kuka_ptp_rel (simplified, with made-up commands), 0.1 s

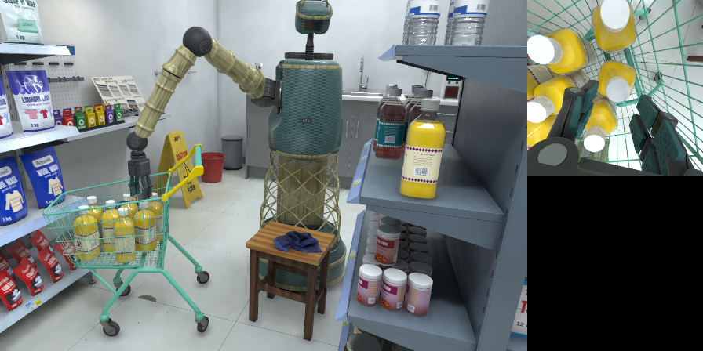R joints 122 24 -38 100 -134 30 118, 544 -707 627, 0 0 -100, 34 94 0, 55. Torso joints 490. Base. Camera 2031 -22 1195, -95 -9 -29, -10 99 2

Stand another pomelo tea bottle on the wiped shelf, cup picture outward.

PTP_REL {A1 -0.49, A2 0.64, A3 0.79, A4 -0.49, A5 -0.56, A6 -0.60, A7 -0.20}
